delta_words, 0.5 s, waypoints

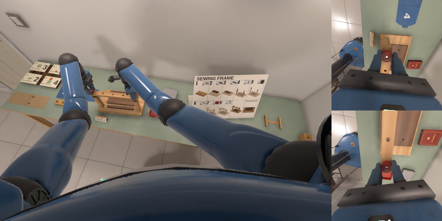R -179 731 475, 0 100 0, -13 0 99, 29. L -429 731 504, 0 100 0, 23 0 97, 29. Base. Camera 946, 0 89 46, 100 0 0

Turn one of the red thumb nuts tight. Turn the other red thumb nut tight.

R up 4 away 1 cw 1 open 15 L up 3 near 1 cw 1 open 16 B500500500
